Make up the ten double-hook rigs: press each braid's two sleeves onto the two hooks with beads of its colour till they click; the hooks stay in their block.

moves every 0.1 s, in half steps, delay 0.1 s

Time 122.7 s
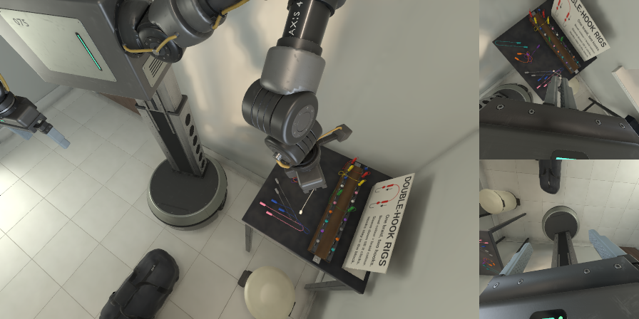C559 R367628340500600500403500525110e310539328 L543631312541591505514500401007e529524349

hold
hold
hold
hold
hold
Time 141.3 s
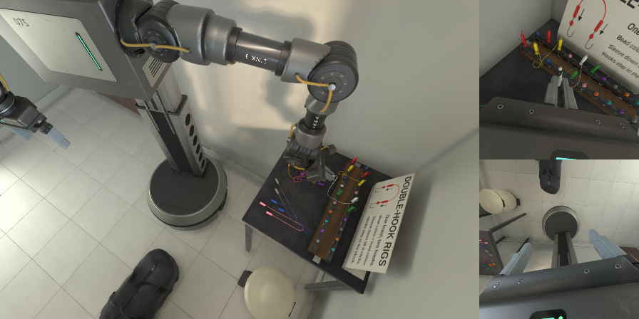C559 R367628340500600500403500525110e310539328 L583701347574566489485500401008e548587355

L529506503493532471500
L530506498490532472500e490564508
L530508498490532472500
L530506491488532475500
L527508492488530475500
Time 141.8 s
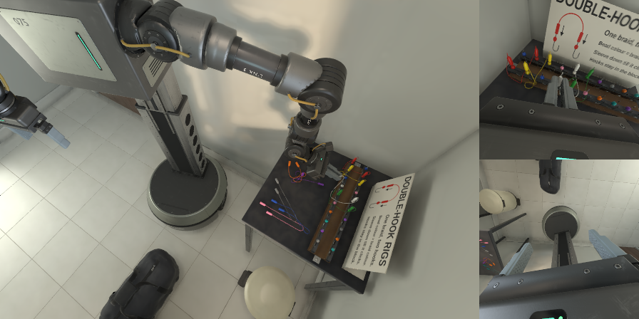C559 R367628340500600500403500525110e310539328 L590703347581547465461501408008e546600357

L526508486489526481500
L525510483492516487500
L522508486494508494500
L512506493
hold
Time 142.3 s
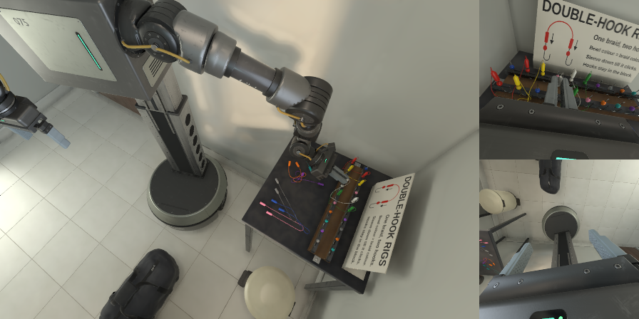C559 R367628340500600500403500525110e310539328 L596705344580534451448500415008e542614360

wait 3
L500500500
L498504499
L498510499
L499512502
L499512502
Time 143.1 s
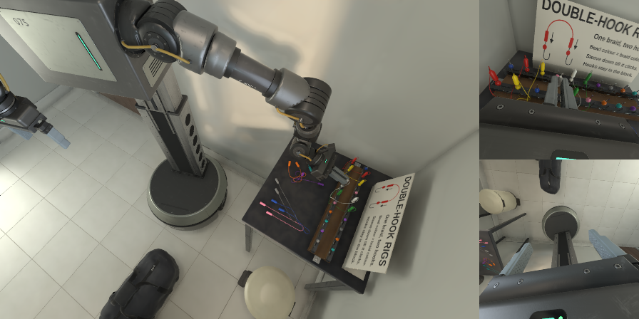C559 R367628340500600500403500525110e310539328 L597706344580534451447500415008e541616360

L499512502
L498514499
L500512500
L500512500
L500514500
